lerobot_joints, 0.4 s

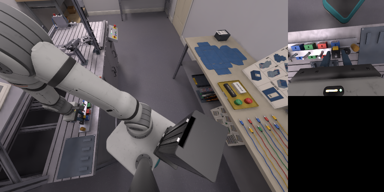R joints -26 28 127 0 26 -17, 430 182 86, 0 0 -100, -68 73 0, 35. Torso joints 517. Base. Camera -39 96 734, 28 -40 -87, -82 -57 0
{"j1.pos": -26.1, "j2.pos": 27.7, "j3.pos": 126.8, "j4.pos": 0.3, "j5.pos": 25.6, "j6.pos": -16.9, "grip.pos": 32, "t1.pos": 516.5, "forward.pos": 0.0, "left.pos": 0.0, "turn_left.pos": 0.0}

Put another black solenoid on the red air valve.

{"j1.pos": -25.1, "j2.pos": 24.8, "j3.pos": 125.7, "j4.pos": 0.3, "j5.pos": 29.6, "j6.pos": -17.4, "grip.pos": 32, "t1.pos": 516.5, "forward.pos": -0.2, "left.pos": 0.0, "turn_left.pos": 0.0}
